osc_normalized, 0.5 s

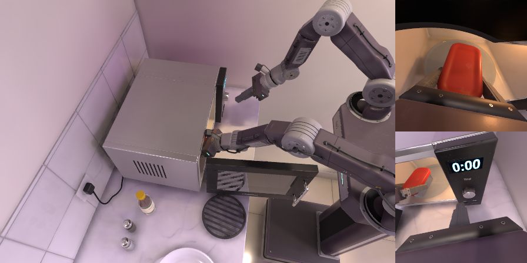R 523 -284 127, 69 9 -72, 14 -99 0, 0. L 686 -46 62, 74 -19 -64, -25 -97 0, 97. Camera 510 507 1026, 15 -54 -83, -98 -21 -4

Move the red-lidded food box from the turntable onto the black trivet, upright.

[0.000, 0.000, 0.000, 0.000, 0.000, 0.000, 1.00, -0.031, 0.002, 0.011, 0.000, 0.000, 0.000, -0.68]
